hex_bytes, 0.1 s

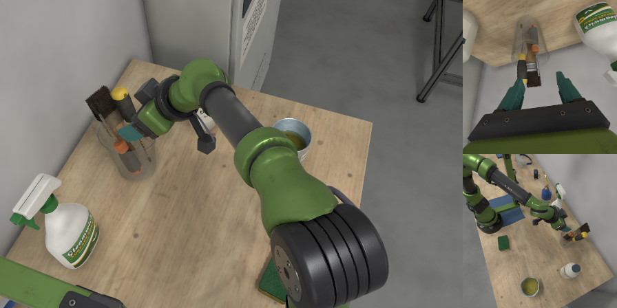R -145 581 435, -58 76 29, -44 0 -90, 65. Camera 1732, 4 85 53, 100 -4 0

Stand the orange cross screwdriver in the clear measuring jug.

7F58087997E68277FA009
